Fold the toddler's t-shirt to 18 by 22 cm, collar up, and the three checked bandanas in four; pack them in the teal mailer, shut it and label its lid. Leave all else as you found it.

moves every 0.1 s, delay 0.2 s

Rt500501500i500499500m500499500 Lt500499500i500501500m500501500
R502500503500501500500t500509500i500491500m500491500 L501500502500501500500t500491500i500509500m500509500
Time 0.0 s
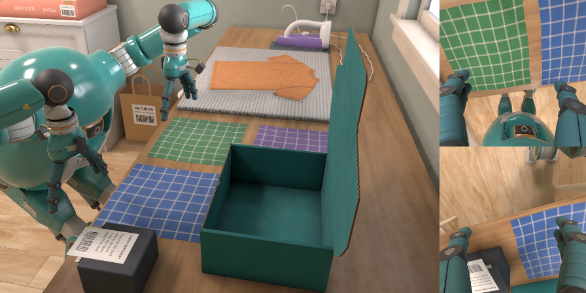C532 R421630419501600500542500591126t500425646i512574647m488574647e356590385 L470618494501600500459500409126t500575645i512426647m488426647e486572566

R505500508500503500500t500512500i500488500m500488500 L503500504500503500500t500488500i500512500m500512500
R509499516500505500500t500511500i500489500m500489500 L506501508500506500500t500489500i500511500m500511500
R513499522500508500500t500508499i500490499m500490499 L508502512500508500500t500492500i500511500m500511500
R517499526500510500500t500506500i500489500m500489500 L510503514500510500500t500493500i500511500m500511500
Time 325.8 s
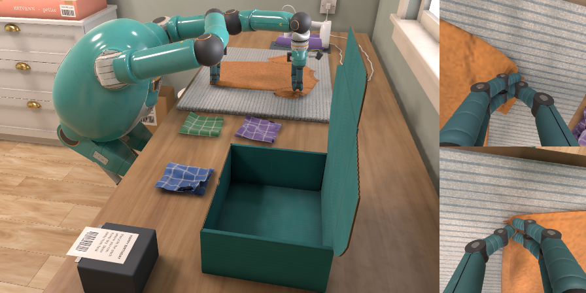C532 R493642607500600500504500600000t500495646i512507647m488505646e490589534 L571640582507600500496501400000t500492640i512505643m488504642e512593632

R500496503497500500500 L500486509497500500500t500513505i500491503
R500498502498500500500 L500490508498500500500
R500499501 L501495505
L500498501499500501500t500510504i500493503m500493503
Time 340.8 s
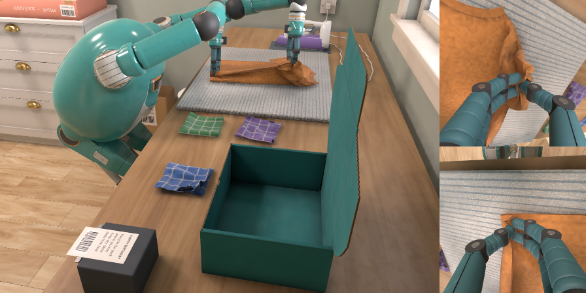C532 R493639624497596473511528595000t500496646i512507647m488505646e487581565 L569627610497597476506476403000t500517643i512505644m488504644e516590670

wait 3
L499498500
L498495500
L498492499
L497490499
L496489499
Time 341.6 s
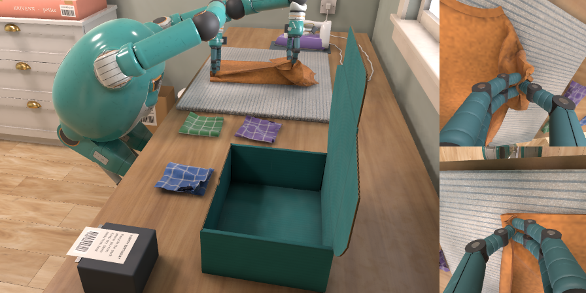C532 R493639624497596473511528595000t500496646i512507647m488505646e487581565 L569626609497597476506476403000t500517643i512505644m488504644e515589670

L496488500
L496489501
L496490501
L497492500
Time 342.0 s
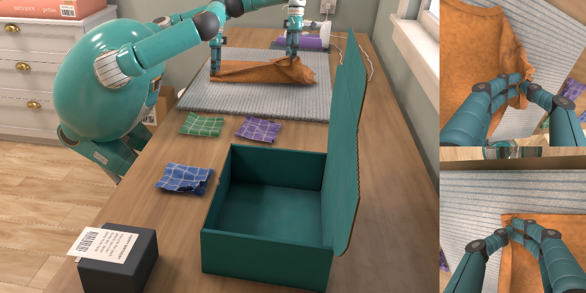C532 R493639624497596473511528595000t500496646i512507647m488505646e487581565 L567621609497597476506476403000t500517643i512505644m488504644e515587670

L498494500
hold
hold
hold
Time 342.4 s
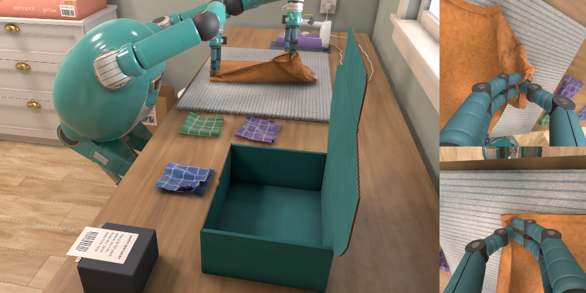C532 R493639624497596473511528595000t500496646i512507647m488505646e487581565 L566618609497597476506476403000t500517643i512505644m488504644e514585670

hold
L501503501
L502507502499500500500
R500501501499500500500 L503511504498500500500
R500501502 L504513507497500500500
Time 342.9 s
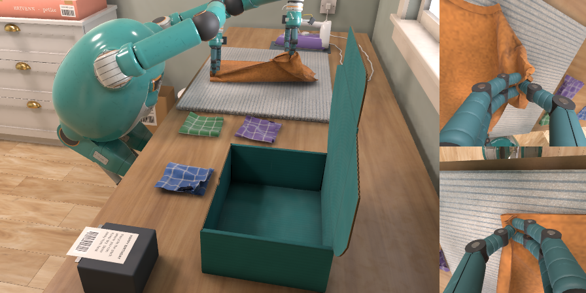C532 R493639624497596473511528595000t500496646i512507647m488505646e487581565 L567619610497597475506475403000t500517643i512505644m488504644e515586671

R500501502499500500500 L505513509497500500500
R500501501498500500500 L504512510496500501500
R500501501498500500500 L504512513496500501500
R500501501498500501500 L504511515496500500500
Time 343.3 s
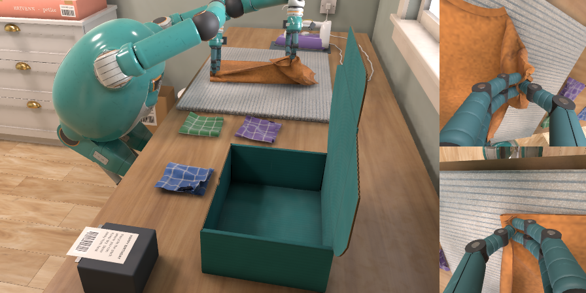C532 R493640624497596471511530595000t500496646i512507647m488505646e486582567 L568625613496595471506471405000t500517643i512505644m488504644e515590676

R500501501497500501500 L504510517496499500500
R500501501497500500500 L504509517496500500500
R500501502497500500500 L504510516495500501500
R500502501497500500500 L503511515495500501500
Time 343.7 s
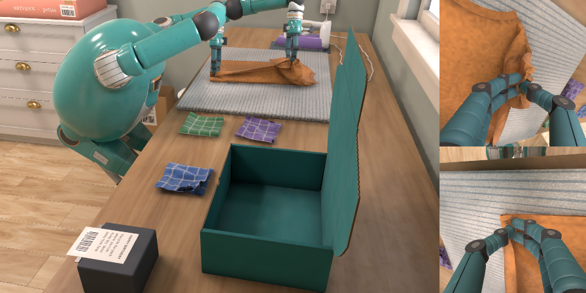C532 R493640625496594467511533594000t500496646i512507647m488505646e486582570 L570629620496594465507465406000t500517643i512505644m488504643e514594683

R500502501497500500500 L503512515496500500500
R500501502497500500500 L503513513496500500500
R500501502496500501500 L502514512495500501500e496506514
R500502502496500501500 L502515512495500501500
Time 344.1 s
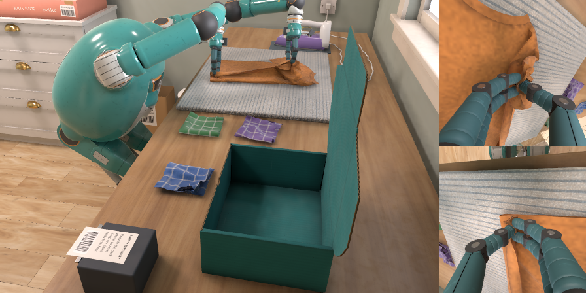C532 R493641625496593463511538592000t500496646i512507647m488505646e485583573 L571634626495591459507459409000t500517643i512505644m488504643e513598690

R500503502496500500500 L502514511496500500500
R500502501496500500500 L501513508496500500500
R500502501497500500500 L501511506496500500500
R500501501498500500500 L501508504
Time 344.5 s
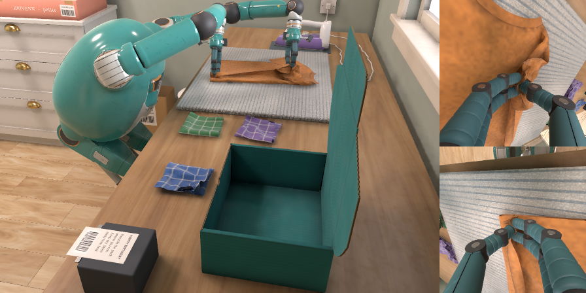C532 R493642626495590457511543590000t500496646i512507647m488505646e484584577 L572641630494588453507453412000t500517643i512505644m488504643e511601695

L500504502499500501500
hold
hold
R500501500
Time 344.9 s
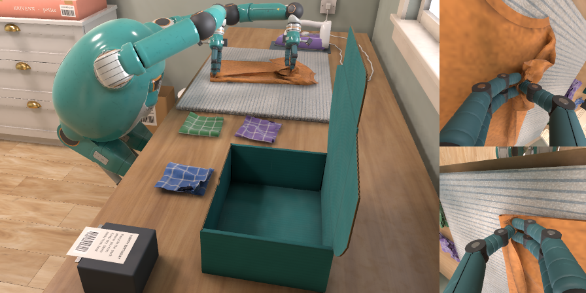C532 R493642626495589455511545589000t500496646i512507647m488505646e483585578 L572643631493587451507451413000t500517643i512505644m488504643e511602696

hold
hold
R500500501t500527482i500477488m500480489 L500500500501500499500t500478490i500514491m500513492
R500500502502500500500t500509492i500493494m500495495 L500500501502500499500t500491496i500496498m500495499
R500501503504500500500t500488499i500510499m500512500 L500500502503500500500t500507501i500475502m500474503
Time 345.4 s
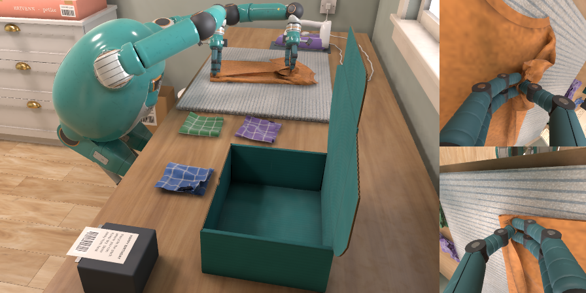C532 R493642626495589455511545589000t500496646i512507647m488505646e483585578 L572643631494587451507451413000t500517643i512505644m488504643e511602696

R500501504505500500500t500480500i500517500m500518501 L500500501504500500500t500513502i500469502m500468503
R500501505506500500500t500478501i500519501m500519501 L500500501505500499500t500517503i500471502m500471502
R500500505506500499500t500487501i500512501m500512501 L500500502506500499500t500509502i500483501m500485501
R501500504506500499500t500496500i500504500m500504500e501495492 L500500502506500500500i500493501
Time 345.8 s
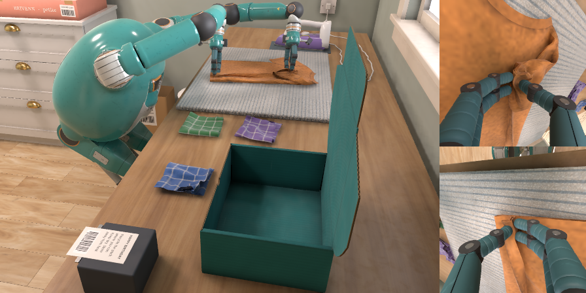C532 R493642628495592461511540591018t500482645i512517646m488517646e484585576 L572643632494589455507456411026t500525644i512481646m488480646e511601695

R501500503506500499500 L500500502506500500500i500499500m500499500
R500500503507500499500i500499500 L499500502506500499500
R500500503507500499500 L499500502506500499500
R500500502506500500500 L500500502506500499500
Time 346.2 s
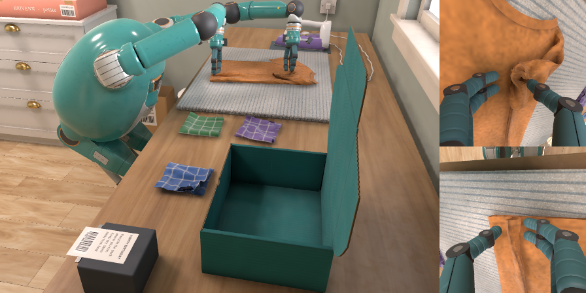C532 R494643629497595469511531594033t500474645i512525647m488525647e485584573 L572643633495593463507464407042t500530646i512471647m488471647e512599693

R500500502506500500500 L500500502506500499500
R500500502506500499500 L500500502506500500500
R500499501506500499500 L500500502506500500500
R500499501505500500500 L499500502505500500500
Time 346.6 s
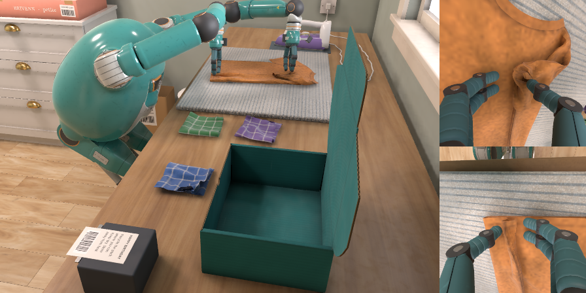C532 R494643631498598479511522597032t500475645i512524647m488524647e487584568 L572643635497596472506472404042t500530646i512471646m488471646e512598691

R501500501503500500500 L500500501503500499500
hold
R500500500
hold
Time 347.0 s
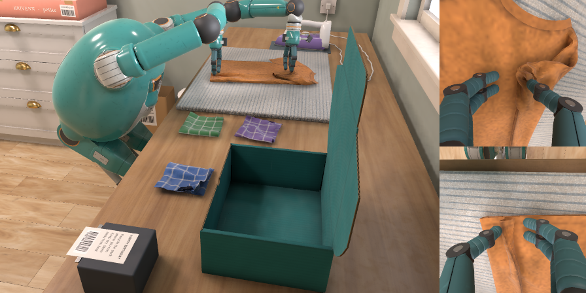C532 R494643631498599485511516598032t500475645i512524647m488524647e487584566 L572643635497597478506478403042t500530646i512471646m488471646e512597690

hold
R500500499501500500500 L499500499502500500500
R500499498503500500500 L498500498503500500500
R500499497505500499500 L498499496505500500500
R500499496506500499500 L498499495507500500500
R499499496507500499500 L498499494508500499500
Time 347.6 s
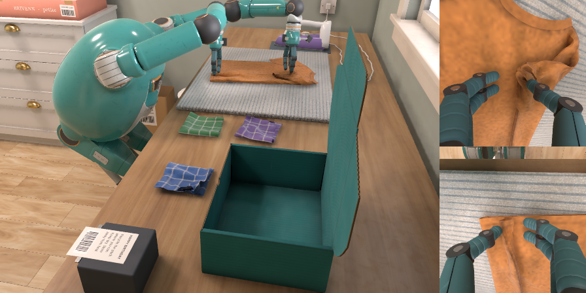C532 R494642631499599487511513599032t500475645i512524647m488524647e488584562 L572643635497598481506481402042t500530646i512471646m488471646e513596689

R500498496508500499500 L498499495509500499500
R500499496508500500500 L498500495509501499500
R500500496507501500500 L499500494508502499500
R500500497506500499500 L499500494508503499500
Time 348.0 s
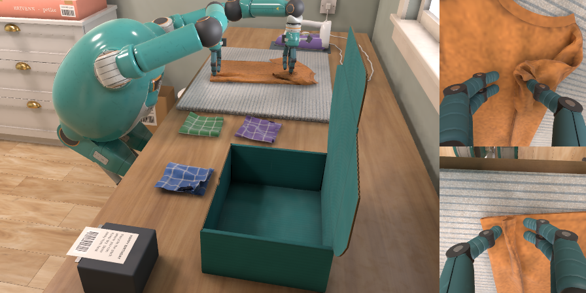C532 R494642629500600498511502599032t500475645i512524647m488524647e490585554 L571642633499600493506493400042t500530646i512471646m488471646e514594683

R500500497506500499500 L499500495508504499500
R500501497506500500500e500499486 L500501495508505500500
R500501497505500500500 L500502495507505500500
R500501498505500499500 L500503496507505500500
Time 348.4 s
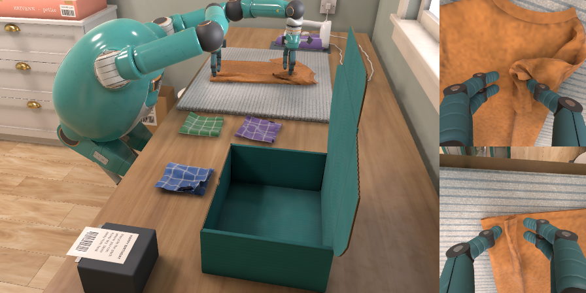C532 R494642628501600508511492599032t500475645i512524647m488524647e490586548 L570642631500600505501505400042t500530646i512471646m488471646e516593677

R499501499505500499500 L500502497507505500500
R500501501504500500500 L501502500505504500500
R501502503503500500500 L501503504503502499500
R501502506 L502503508
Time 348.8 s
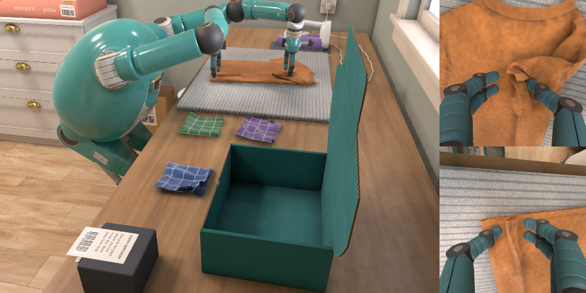C532 R494642628502599515511485598032t500475645i512524647m488524647e490587544 L571643629501599516493516401042t500530646i512471646m488471646e516593672

R501502507 L502502510501500500500
R501501507 L502501510
R501499506 L502500510
R501498506 L502499510
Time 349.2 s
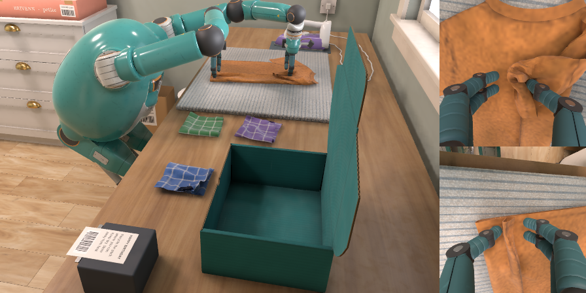C532 R494643630502598517511483598032t500475645i512524647m488524647e491587545 L571644633501598518492518402042t500530646i512471646m488471646e516593674

R500499506 L502498509
R500500506 L502498509
R501499505 L502499509
R501499505 L502500510
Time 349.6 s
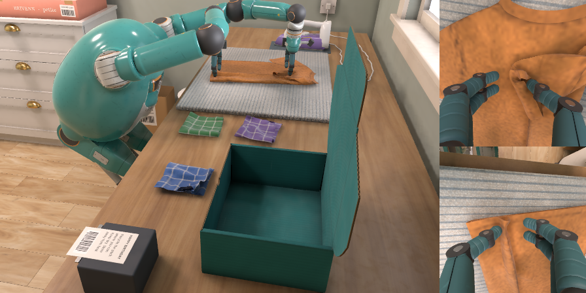C532 R494643633502599517511483598032t500475645i512524647m488524647e491587548 L572644637501598518492518402042t500530646i512471646m488471646e516593677

R500500506 L502500510
R500500506 L502500510
R501500506 L502500509
R501500505 L502500510
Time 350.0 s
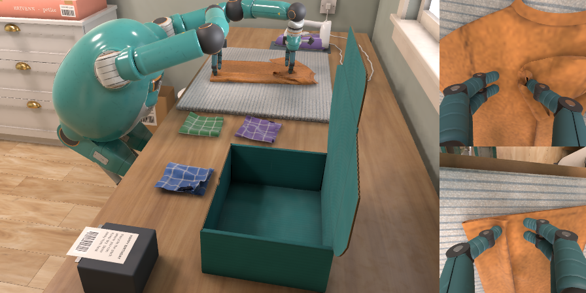C532 R494643635502599517511483598032t500475645i512524647m488524647e491587550 L573644641501598518492518402042t500530646i512471646m488471646e515593679

R501500505 L502500510
R501500506 L502500510
R501500506 L502500509
R500500506 L502501510
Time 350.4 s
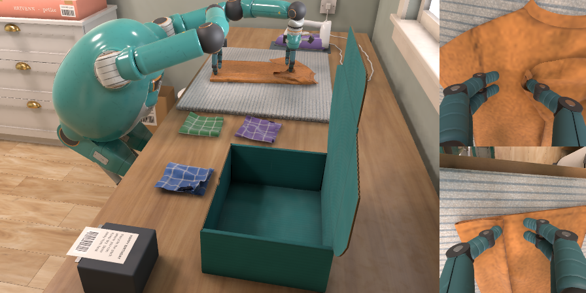C532 R495643638502599517511483598032t500475645i512524647m488524647e491588553 L574643646501598518492518402042t500530646i512471646m488471646e514593682

R500501505 L502501510
R501501505 L501500509
R501500505 L501500508
R500500504 L501500507
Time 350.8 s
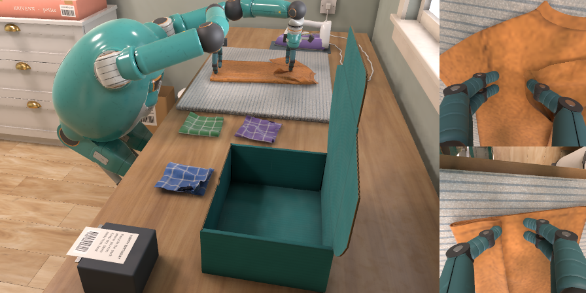C532 R495643640502599517511483598032t500475645i512524647m488524647e491588555 L575644650501598518492518402042t500530646i512471646m488471646e514594684

R500500502 L501500505
hold
hold
L500500500
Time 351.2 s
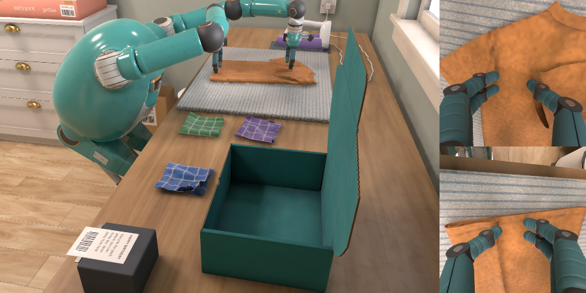C532 R495643641502599517511483598032t500475645i512524647m488524647e490588556 L575644652501598518492518402042t500530646i512471646m488471646e513594685

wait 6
Ri500499500m500499500 Lt500499500
R500496500499500500500t500502500i500498500m500498500 L500496501498500500500t500497499i500501500m500501500
R500491500498500500500t500506499i500495499m500495499 L500492502497501500500t500490498i500507499m500507499
R499487500496500501500t500501500i500499500m500498500 L499488503496501500500t500498500i500501500m500501500e496491505
R497485499495500501500i500501500m500501500 L498487501495501500500t500491498i500507499m500508499e497492505
R496485497495500500500 L495487497495502501500t500503501i500499501m500500501
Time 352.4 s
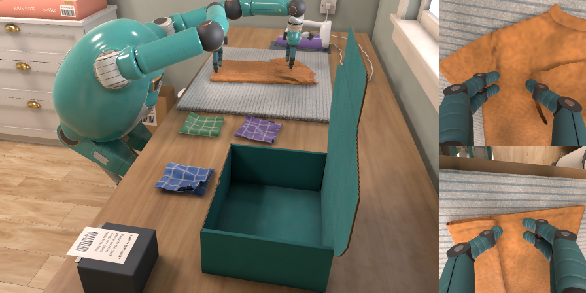C532 R495640641502599515511485598026t500478645i512521646m488522646e490586558 L575642653501599515491515402034t500525644i512474646m488474646e513592686

R494487493494500500500m500501500 L492489492495502501500
R493489490494500501500 L491490487495501500500
R492491489495500501500 L490492483495500500500i500499500
R494495489496500500500 L490496484496500501500m500499500
